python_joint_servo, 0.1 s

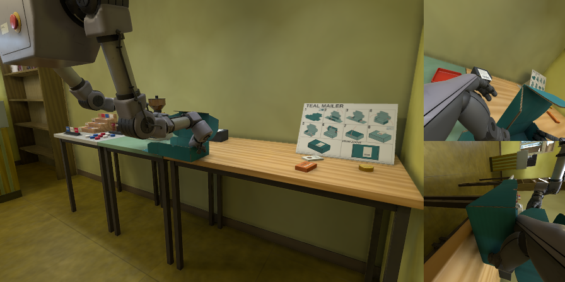R joints 10 -3 81 45 -51 -123, 583 -138 815, 77 -2 -64, 3 100 1, 5, tips 13 38 123, 21 58 125, 5 58 125, -12 58 121, -30 58 109. L joints 35 8 55 76 -64 -5, 648 130 939, -11 -91 -41, -99 12 0, 69, tips 15 -5 125, 24 -90 126, 5 -89 125, -15 -90 122, -37 -89 109. Torso joints 692. Base. Camera -335 -777 1110, 83 52 -21, 53 -85 -2
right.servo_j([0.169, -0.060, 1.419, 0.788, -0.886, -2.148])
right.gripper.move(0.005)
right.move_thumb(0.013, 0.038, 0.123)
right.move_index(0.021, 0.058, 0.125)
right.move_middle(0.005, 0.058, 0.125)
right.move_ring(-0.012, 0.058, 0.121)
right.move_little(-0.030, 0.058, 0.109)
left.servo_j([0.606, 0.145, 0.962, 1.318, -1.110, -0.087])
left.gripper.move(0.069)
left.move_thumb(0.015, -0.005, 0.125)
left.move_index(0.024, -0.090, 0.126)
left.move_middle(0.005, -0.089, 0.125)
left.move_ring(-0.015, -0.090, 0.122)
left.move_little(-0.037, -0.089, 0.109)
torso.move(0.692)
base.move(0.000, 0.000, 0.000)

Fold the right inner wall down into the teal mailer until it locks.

right.servo_j([0.152, -0.052, 1.401, 0.836, -0.851, -2.220])
right.gripper.move(0.000)
right.move_thumb(0.016, 0.047, 0.120)
right.move_index(0.021, 0.053, 0.124)
right.move_middle(0.005, 0.056, 0.124)
right.move_ring(-0.012, 0.057, 0.121)
right.move_little(-0.031, 0.057, 0.109)
left.servo_j([0.580, 0.117, 1.009, 1.282, -1.096, -0.057])
left.gripper.move(0.070)
left.move_thumb(0.015, -0.004, 0.125)
left.move_index(0.024, -0.089, 0.126)
left.move_middle(0.005, -0.090, 0.125)
left.move_ring(-0.015, -0.089, 0.122)
